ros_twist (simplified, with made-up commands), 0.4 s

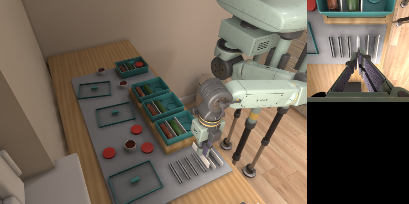R 563 306 88, 0 0 -100, -100 0 0, 2. Base. Camera 897 640 715, -31 -67 -67, -90 43 0

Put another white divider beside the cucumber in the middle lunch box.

twist: {linear: {x: -0.005, y: -0.089, z: 0.091}, angular: {x: 0.00, y: 0.00, z: 0.00}}
gripper: {position: 0.000}
cmd_vel: {linear: {x: 0.000, y: 0.000}, angular: {z: 0.000}}
